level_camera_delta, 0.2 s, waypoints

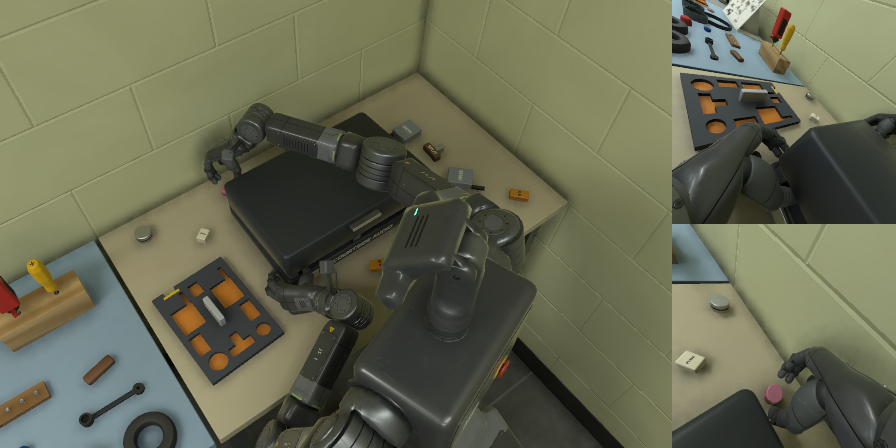R -276 1218 975, 2 98 -18, -91 9 41, 42, tips 15 18 124, 23 75 126, 6 75 125, -10 40 66, -21 39 59. L -107 1224 714, -20 47 86, 94 -16 30, 48, tips 15 -15 125, 24 -78 125, 6 -79 125, -10 -40 66, -21 -39 59. Base. Camera 1268, 0 82 57, 100 0 0

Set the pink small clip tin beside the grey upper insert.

R499504500500500500499t500500500i500500500m500500500r500500500l501500499 L499499500500500499498t504498500i500500500m500500500r500500500l500500499 B500500500
